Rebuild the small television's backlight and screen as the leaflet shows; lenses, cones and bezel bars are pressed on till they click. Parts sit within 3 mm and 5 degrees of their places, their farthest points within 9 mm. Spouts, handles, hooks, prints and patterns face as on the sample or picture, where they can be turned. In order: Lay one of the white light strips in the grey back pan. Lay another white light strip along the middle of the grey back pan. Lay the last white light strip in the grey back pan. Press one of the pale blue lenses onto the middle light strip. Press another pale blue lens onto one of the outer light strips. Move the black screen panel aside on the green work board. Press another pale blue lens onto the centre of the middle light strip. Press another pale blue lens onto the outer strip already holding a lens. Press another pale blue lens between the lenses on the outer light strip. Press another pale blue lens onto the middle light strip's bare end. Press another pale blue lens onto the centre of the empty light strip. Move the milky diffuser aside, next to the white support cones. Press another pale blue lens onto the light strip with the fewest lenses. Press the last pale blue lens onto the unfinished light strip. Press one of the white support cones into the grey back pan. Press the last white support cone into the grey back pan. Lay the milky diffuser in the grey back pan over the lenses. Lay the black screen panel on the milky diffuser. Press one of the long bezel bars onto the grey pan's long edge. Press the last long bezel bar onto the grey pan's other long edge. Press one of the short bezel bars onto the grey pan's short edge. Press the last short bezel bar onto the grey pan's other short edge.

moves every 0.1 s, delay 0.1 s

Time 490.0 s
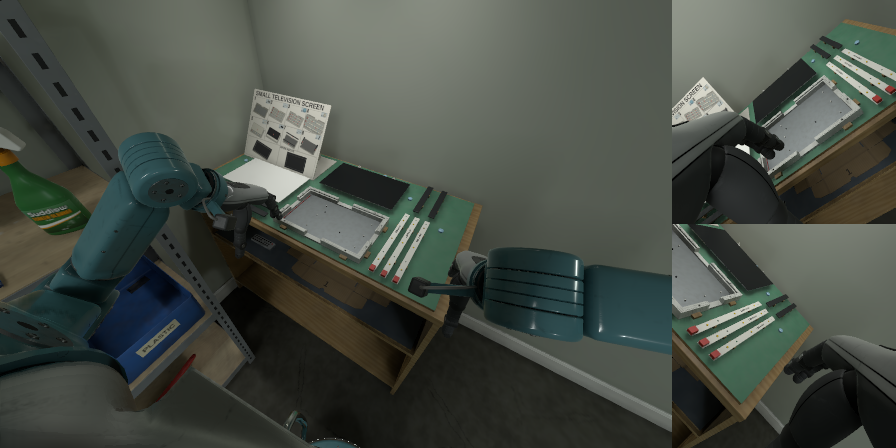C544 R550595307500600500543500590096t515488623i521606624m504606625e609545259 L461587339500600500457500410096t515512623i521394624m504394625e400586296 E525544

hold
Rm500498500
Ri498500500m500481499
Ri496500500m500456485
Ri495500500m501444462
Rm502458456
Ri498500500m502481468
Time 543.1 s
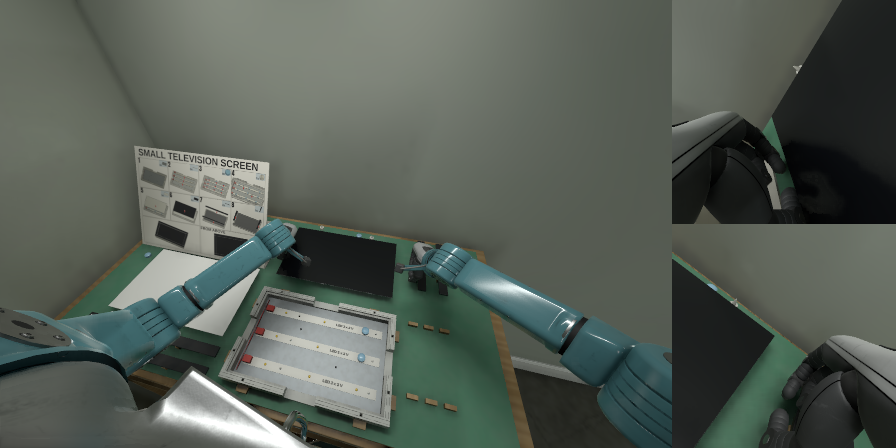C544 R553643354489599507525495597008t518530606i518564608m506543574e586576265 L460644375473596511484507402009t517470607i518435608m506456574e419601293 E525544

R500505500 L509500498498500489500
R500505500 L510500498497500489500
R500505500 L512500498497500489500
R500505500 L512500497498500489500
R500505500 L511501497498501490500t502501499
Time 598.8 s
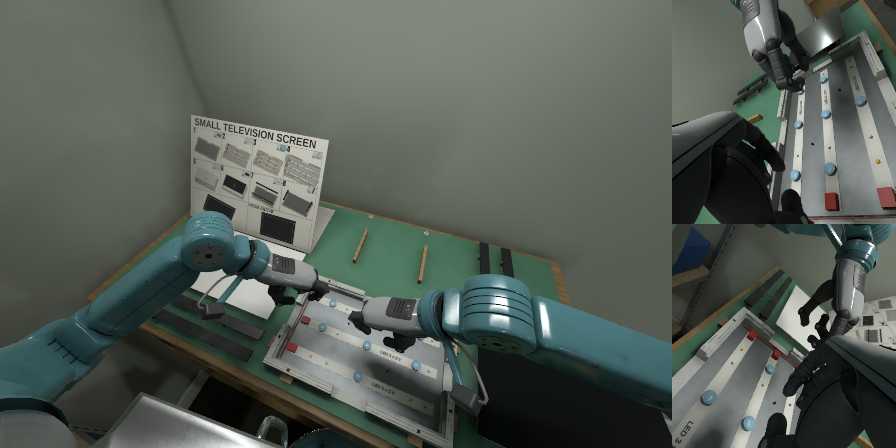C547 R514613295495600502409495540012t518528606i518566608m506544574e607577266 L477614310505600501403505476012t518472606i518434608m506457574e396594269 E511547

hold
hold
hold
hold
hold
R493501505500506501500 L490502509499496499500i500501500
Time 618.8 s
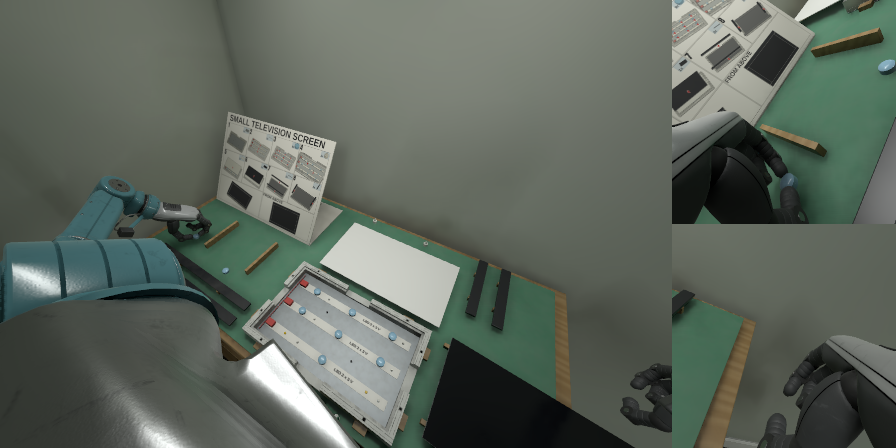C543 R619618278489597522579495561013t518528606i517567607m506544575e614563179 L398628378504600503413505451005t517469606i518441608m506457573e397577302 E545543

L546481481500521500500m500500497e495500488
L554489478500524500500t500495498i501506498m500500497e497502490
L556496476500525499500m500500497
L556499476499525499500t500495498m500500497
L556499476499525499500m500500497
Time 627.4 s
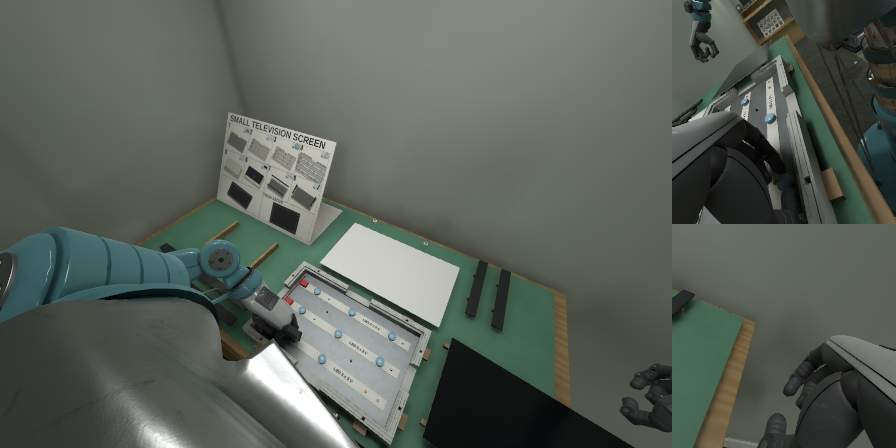C543 R619618278489597522579495561013t518528606i517567607m506544575e614563179 L469636308501599489405504532010t518471606i518435607m506456574e389572287 E545543

hold
L500500500t500495500i501505500
Lt500495500
L500499500
Lt500501500i499500500
Lt500500499i500502499m500500499
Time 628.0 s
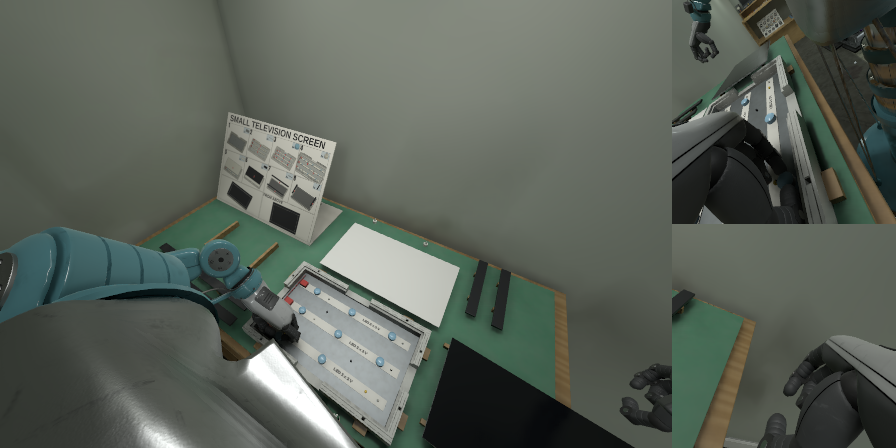C543 R619618278489597522579495561013t518528606i517567607m506544575e614563179 L469636308501599489405504532005t518468607i518439608m506456574e389571287 E545543

Lt500498498i500504498m500500497
L500498500500501500500t501496498i501505498
L500494500500502501500m500500497
L501491501499508501500t501495498i501505498m500500497
L501492501498515501500t500495498m500500497
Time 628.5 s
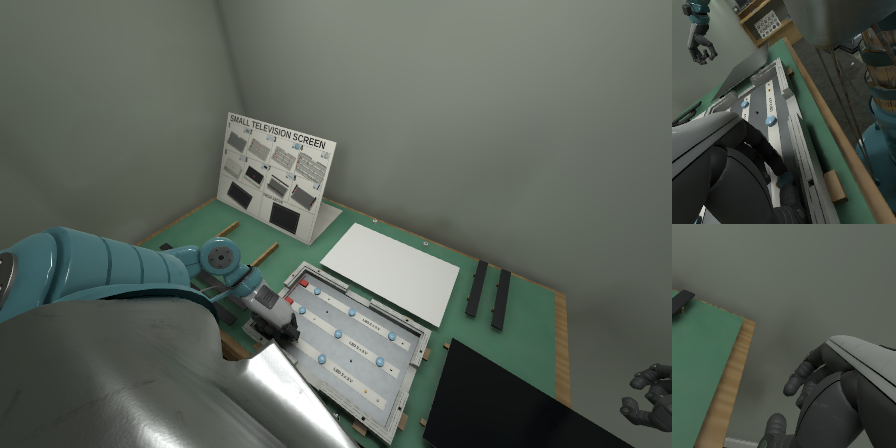C543 R619618278489597522579495561013t518528606i517567607m506544575e614563180 L469633308499599488407504537004t518467606i518440607m506456570e390570290 E545543

L502494502498522501500i501506498m500500497
L504495502497528501500m500500497
L506496502497530501500i501505498m500500497
L507497502497529501500t500498499i500503498m500500497
L506498502498524501500m500499498
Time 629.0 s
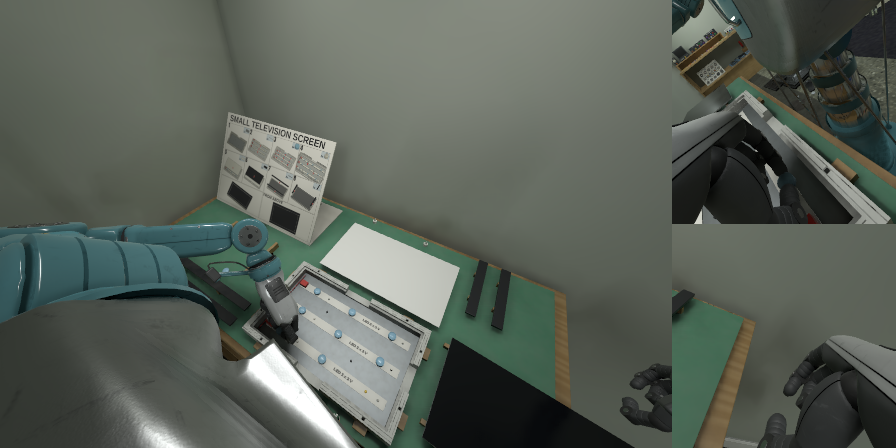C543 R619618278489597522579495561013t518528606i517567607m506544575e614563179 L471631308491599486435505576004t518467606i518440608m507456565e398566314 E545543

L504499502499518501500i501504498
L502500501499511501500t500497499
Li501505498
L501500500500501500500m500500499
hold
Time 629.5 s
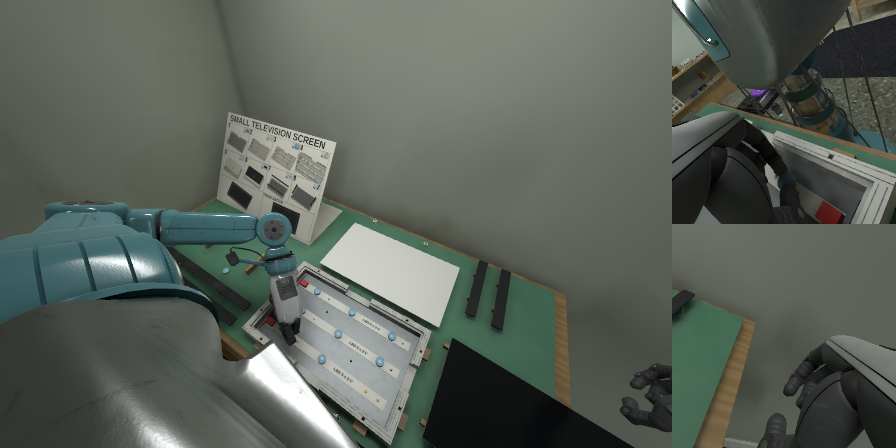C543 R619618278489597522579495561013t518528606i517567607m506544575e614563179 L472631309487598487450505586004t518467606i518440608m506455564e404567321 E545543

hold
L500506500500500499500t500495498i501505497
L499513500501500498500t500493497i501507496
L499513500
L500509500t501492497i502508496
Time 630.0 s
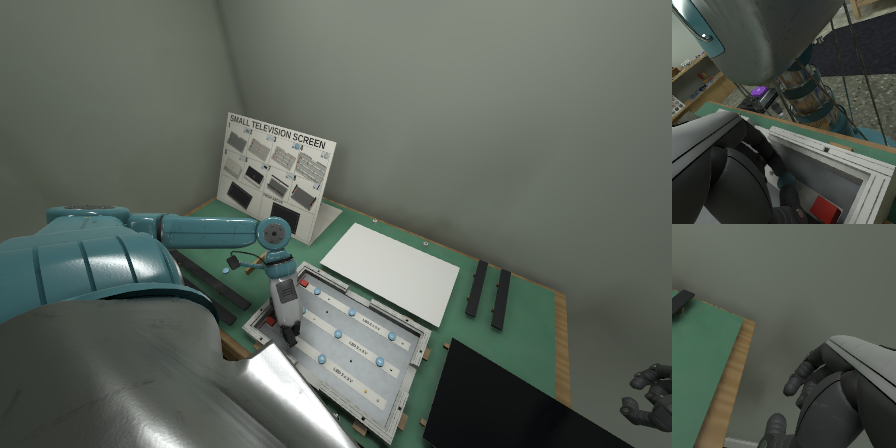C543 R619618278489597522579495561013t518528606i517567607m506544575e614563179 L472635309489599488450505586004t517467606i518440608m507455563e404569320 E545543

L501508500t501494498i501507497m500500499
L500508500t501496498i501505498
L499508500t500495498i500506497
Lt500494498i501507497
L499502499t500493498i502509497
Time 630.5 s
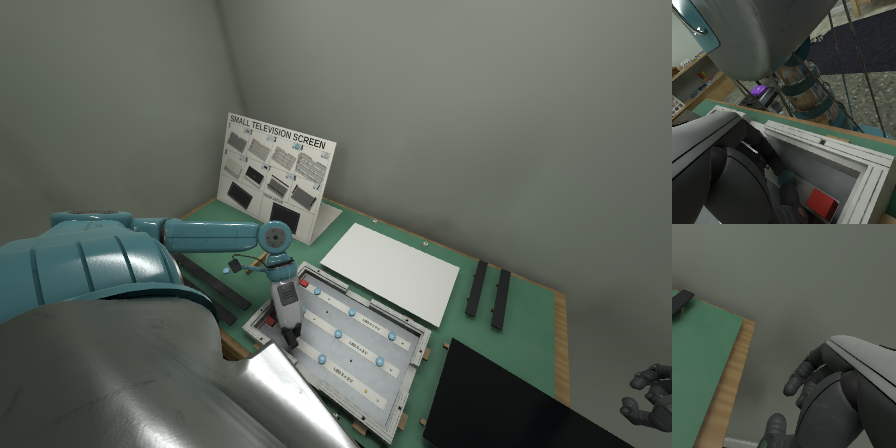C543 R619618278489597522579495561013t518528606i517567607m506544575e614563180 L473636310489599488450505586004t518467605i518439607m507455562e404570319 E545543

L499499499t500492497i502510496
L499498499t500491496i502510495
Lt501490496i502511495
Lt501491496i502510495
Lt501490495
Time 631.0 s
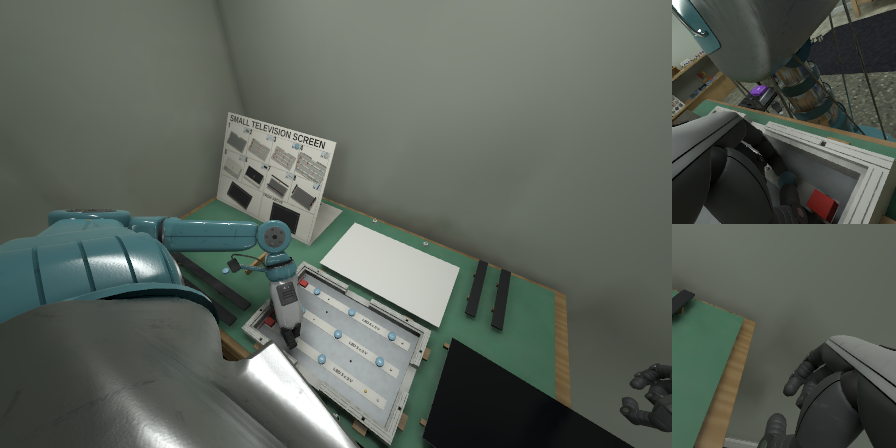C543 R619618278489597522579495561013t518528606i517567607m506544575e614563179 L472635309489599488450505586004t518467606i519440608m507455562e404569319 E545543

Li501510494
Lt500495498i500505498
L499499499t501500500i500501500
L499498500t501501500i501499500
L500498500t501502500i501498500
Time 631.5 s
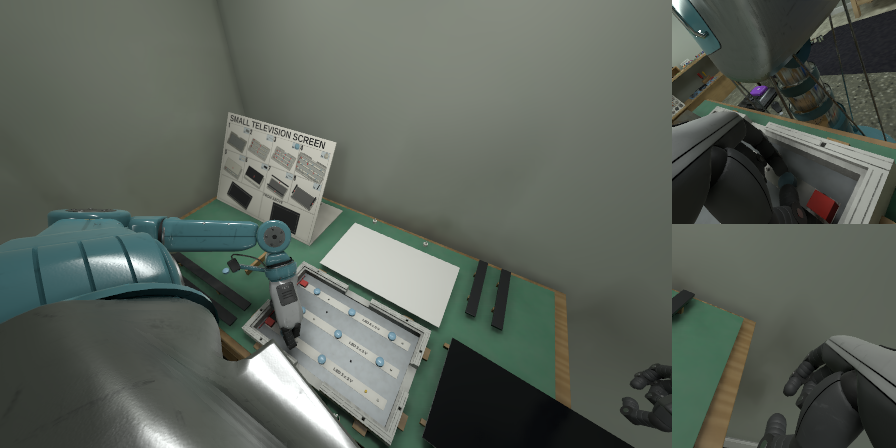C543 R619618278489597522579495561013t518528606i517567607m506544575e614563179 L472635309489599488450505586005t518467607i519439609m507455562e404569319 E545543

L500493500t500503500i500498500
L498483501t500503500i500497500
L493477507500498499500t500503500i499495499m500501504e490482499
L484477515501495498500t499502500m500501506e483492483
L475480522501493498500i498498499m500499507
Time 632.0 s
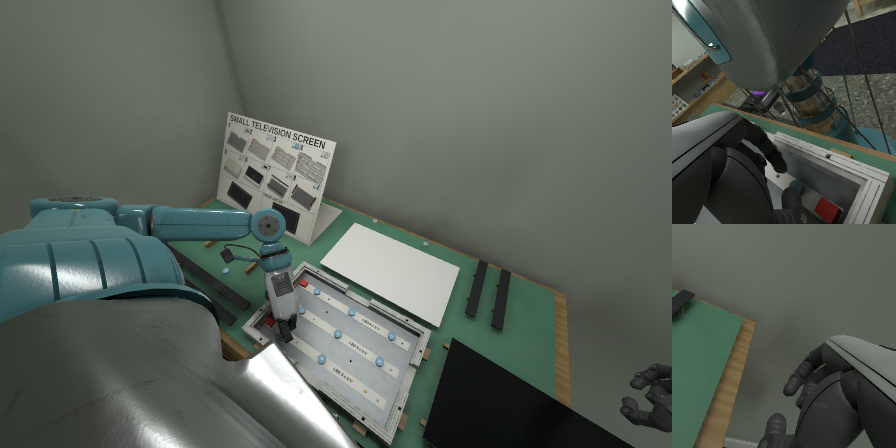C543 R619618278489597522579495561013t518528606i517567607m506544575e614563179 L469626312491599488447505585011t518472606i519434608m507456566e400564317 E545543

L466487529502490498500m500500506
L460494536503487498500m500500506
L456498538503487498500
L456500538503487498500
L456502539503487498500
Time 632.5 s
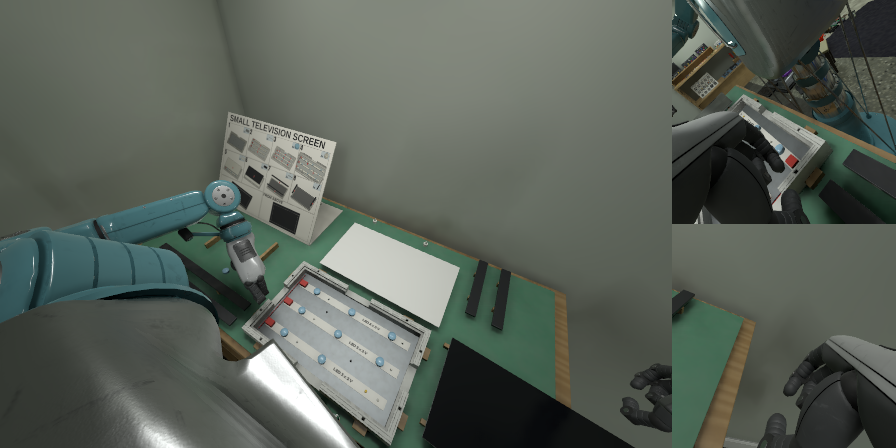C543 R619618278489597522579495561013t518528606i517567607m506544575e614563179 L449622330498600491430505572012t517472606i517434608m507456574e392568301 E545543

L456503539503487498500e497500493
L458506537503488498500e499499499
L461511534503489498500e502501504
L470513527503491498500e503502506
L480513519502494499500
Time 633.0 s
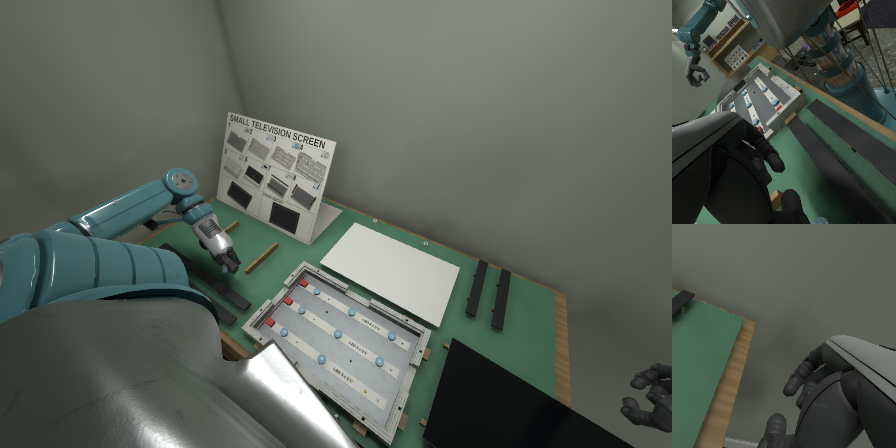C543 R619618278489597522579495561013t518528606i517567607m506544575e614563179 L429626348505600496417506556012t517472606i517434608m507456574e392568301 E545543

L490508510501497500500
hold
L499501500
hold
hold
L501507499
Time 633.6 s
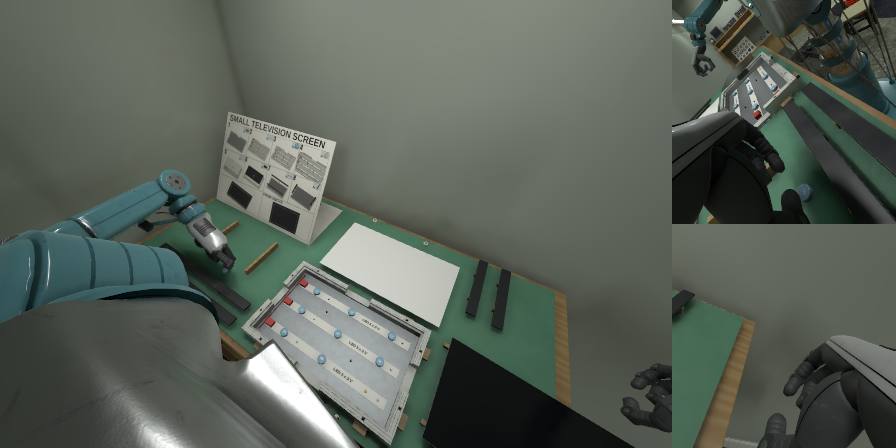C543 R619618278489597522579495561013t518528606i517567607m506544575e614563179 L426628351505600497416506554012t517472606i517434608m507456574e392568302 E545543

L501514499501500501500
L501517500
L501516500
L500513500
L500509500
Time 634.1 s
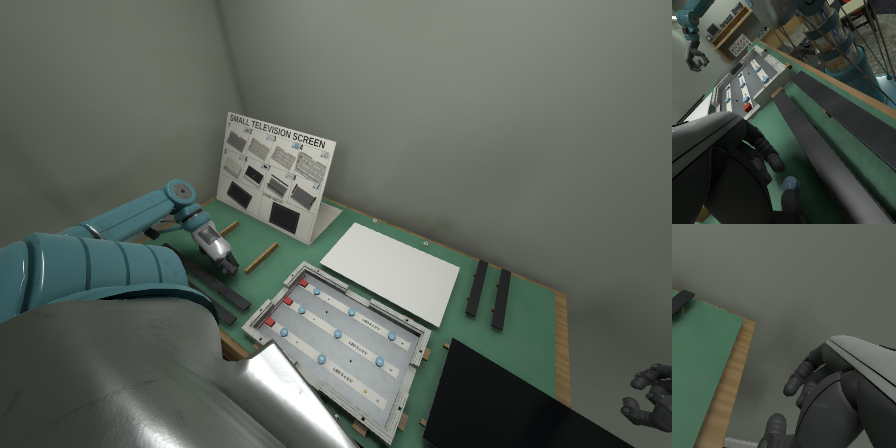C543 R619618278489597522579495561013t518528606i517567607m506544575e614563179 L426636350504600497416505554012t517472606i517434608m507456574e394571302 E545543

hold
hold
Lt500498501i500503500
L500500500500500500500t500495500i500505500
hold
L500499499i500505500
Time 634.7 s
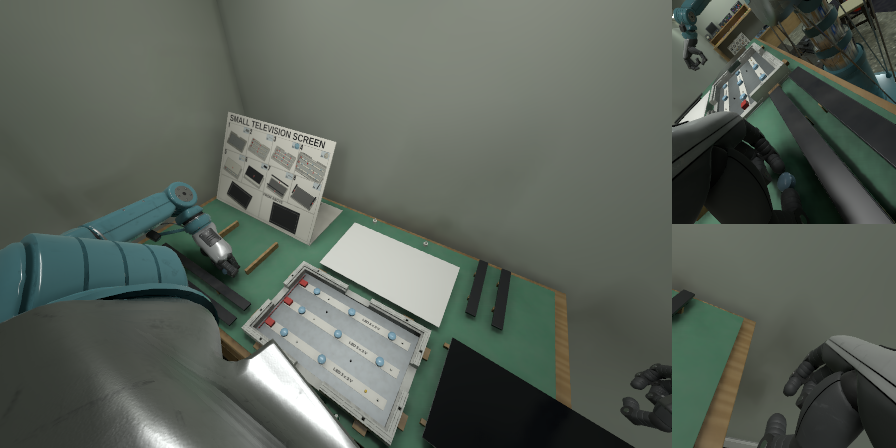C543 R619618278489597522579495561013t518528606i517567607m506544575e614563179 L426636351504600498416504554007t517469606i518437608m507456574e394571302 E545543

L500493499t500498500i500505500
L502486499t500503500i500501499
L510478497500501500500t500500499i500502498m500500499
L521474493500502500500t501497498i501503497m500500497
L537476488500503500500t501495498e498496499
